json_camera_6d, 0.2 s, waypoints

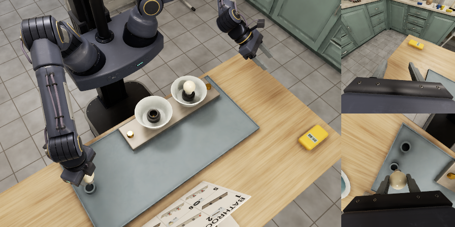R -272 201 905, -1 51 86, 34 -81 49, 45. L 377 -206 1094, 74 61 30, -44 77 -47, 60. Base. Camera 1006, 1 -51 -86
{"right": {"position": [-0.272, 0.201, 0.905], "rotation": [-0.942, -0.295, 0.161, 0.336, -0.806, 0.487], "gripper": 0.045}, "left": {"position": [0.377, -0.206, 1.094], "rotation": [0.513, -0.213, -0.832, -0.441, 0.766, -0.468], "gripper": 0.060}, "base": [0.000, 0.000, 0.000]}

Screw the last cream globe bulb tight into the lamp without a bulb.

{"right": {"position": [-0.244, 0.161, 0.907], "rotation": [-0.998, 0.045, -0.045, -0.062, -0.857, 0.511], "gripper": 0.040}, "left": {"position": [0.377, -0.207, 1.094], "rotation": [0.514, -0.213, -0.831, -0.441, 0.765, -0.469], "gripper": 0.060}, "base": [0.000, 0.000, 0.000]}
